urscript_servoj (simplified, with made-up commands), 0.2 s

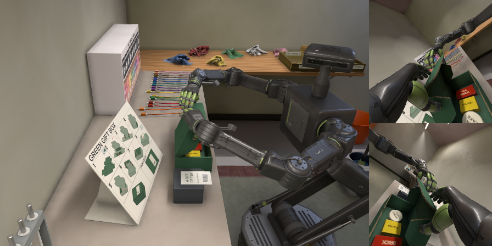R joints 90 51 -76 89 136 -42 -51, 558 -106 199, 27 55 -79, 25 75 61, 80, tips 15 -1 124, 20 95 125, 4 94 125, -12 92 122, -28 93 108. L joints 89 34 -72 71 141 -55 -61, 575 35 200, 13 -60 -79, -7 79 -61, 81, tips 15 1 124, 21 -95 125, 4 -94 125, -13 -94 122, -28 -96 107. Torso joints 237. Base. Camera 779 1073 804, -14 -86 -49, -99 15 2
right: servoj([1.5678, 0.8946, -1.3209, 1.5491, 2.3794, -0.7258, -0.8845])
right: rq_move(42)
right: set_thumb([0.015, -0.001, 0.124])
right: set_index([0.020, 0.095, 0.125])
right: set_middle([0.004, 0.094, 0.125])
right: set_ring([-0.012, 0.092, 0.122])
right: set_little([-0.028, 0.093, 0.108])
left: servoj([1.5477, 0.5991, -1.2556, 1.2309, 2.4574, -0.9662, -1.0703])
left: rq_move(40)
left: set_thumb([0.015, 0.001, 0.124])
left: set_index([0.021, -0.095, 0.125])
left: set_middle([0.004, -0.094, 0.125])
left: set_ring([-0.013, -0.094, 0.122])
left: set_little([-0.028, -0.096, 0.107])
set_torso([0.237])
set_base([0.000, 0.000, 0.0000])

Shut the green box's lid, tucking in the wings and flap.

right: servoj([1.4988, 0.9060, -1.2721, 1.5747, 2.4306, -0.7737, -1.0096])
right: rq_move(89)
right: set_thumb([0.015, 0.005, 0.125])
right: set_index([0.021, 0.091, 0.126])
right: set_middle([0.004, 0.093, 0.125])
right: set_ring([-0.012, 0.089, 0.122])
right: set_little([-0.028, 0.091, 0.109])
left: servoj([1.4811, 0.6058, -1.1973, 1.2567, 2.4639, -1.0344, -1.1608])
left: rq_move(50)
left: set_thumb([0.016, -0.001, 0.124])
left: set_index([0.022, -0.093, 0.126])
left: set_middle([0.004, -0.093, 0.125])
left: set_little([-0.027, -0.096, 0.107])
set_base([0.000, 0.000, 0.0001])
